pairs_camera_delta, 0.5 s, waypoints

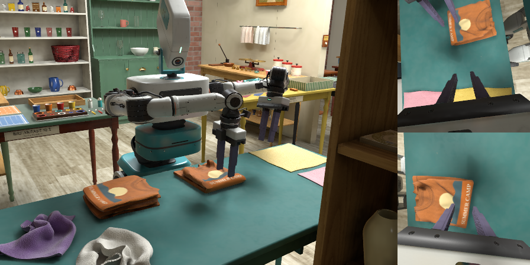R 95 132 1306, -6 94 34, 56 32 -77, 54. L 268 23 1457, -19 98 0, -58 -11 80, 40. Base. Camera 1350, 2 -96 -29

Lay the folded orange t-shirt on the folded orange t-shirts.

R: position x=-4 y=+40 z=+15 | L: position x=+0 y=+0 z=+0 | base forward=+0 left=+0 turn_left=+0.0
